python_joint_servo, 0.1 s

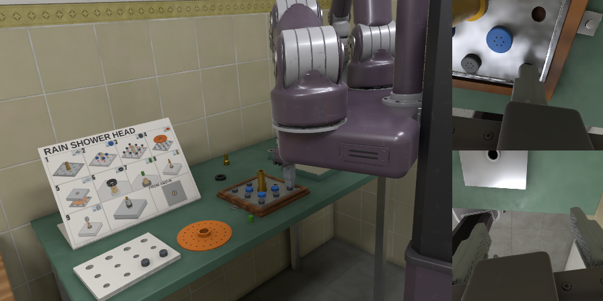R joints 56 12 24 102 0 41 -57, 261 -489 317, 1 0 -100, 0 -100 0, 94. L joints -56 66 22 69 0 24 42, 306 -180 39, 0 1 -100, -25 -97 -1, 0. Torso joints 856. Base. Camera -211 756 510, 61 -73 -31, -79 -61 -10
right.servo_j([0.982, 0.217, 0.423, 1.782, 0.008, 0.717, -0.989])
right.gripper.move(0.094)
left.servo_j([-0.980, 1.150, 0.378, 1.204, -0.002, 0.418, 0.735])
left.gripper.move(0.000)
torso.move(0.856)
base.move(0.000, 0.000, 0.000)

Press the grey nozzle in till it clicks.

right.servo_j([0.984, 0.224, 0.420, 1.773, 0.009, 0.724, -0.990])
left.servo_j([-0.982, 1.174, 0.376, 1.186, -0.001, 0.415, 0.735])
torso.move(0.855)
